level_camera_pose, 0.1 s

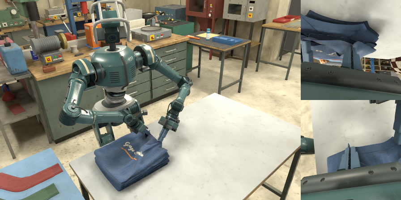R -54 842 1150, 50 79 37, 61 -1 -79, 3. L 23 831 1066, -49 74 -47, 61 -10 -79, 3. Base. Camera 1724, -2 48 88, 100 4 0
R487711538550579537561499421003 L506708516451574453561490421003 B500500500

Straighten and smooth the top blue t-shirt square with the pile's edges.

R487711538550579537561499421000 L507708516453573451561486422000
